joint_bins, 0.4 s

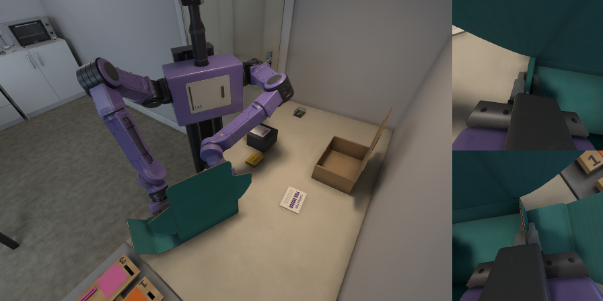R joints 138 24 2 113 11 10 -47, 560 -288 28, 56 10 -82, 18 -98 0, 7. L joints 102 -2 65 85 -81 -87 126, 530 -63 41, 48 14 -86, 16 -98 -7, 16. Torso joints 689. Base. Camera 976 -211 725, -70 22 -68, 35 94 -6

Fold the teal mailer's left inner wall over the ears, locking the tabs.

128 128 128 128 128 128 128 0 124 126 123 126 122 134 129 42 128 128 128 128
